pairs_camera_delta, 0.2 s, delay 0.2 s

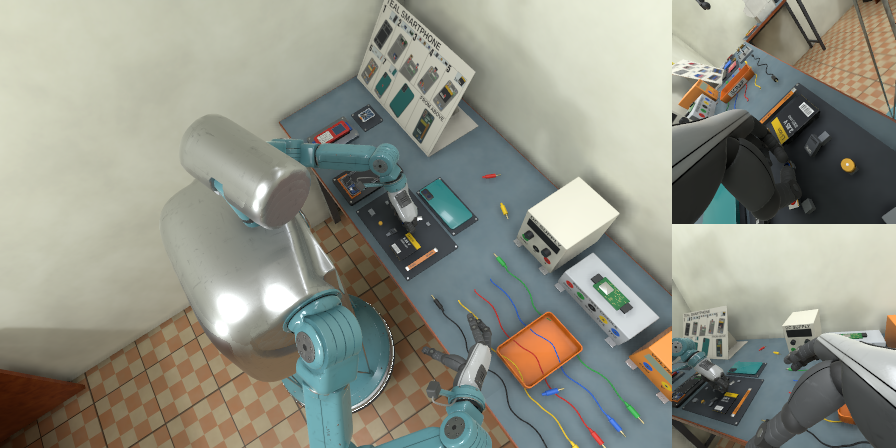R 240 234 967, -33 -34 88, 84 -54 10, 96, tips 15 -12 123, 21 106 124, 4 106 125. L 201 -1 1337, 17 44 88, -51 -73 46, 1, tips 18 -34 106, 18 -56 108, 7 -44 67. Base. Camera 1224, -17 -43 -88

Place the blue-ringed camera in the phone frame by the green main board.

R: thumb thumb_x=+0 thumb_y=+0 thumb_z=+0 | L: position x=-4 y=-12 z=-14 grip=-1 thumb thumb_x=+0 thumb_y=-4 thumb_z=-2 index index_x=+1 index_y=+4 index_z=-2 middle middle_x=+0 middle_y=+0 middle_z=-2 | base forward=+0 left=+0 turn_left=+0.0
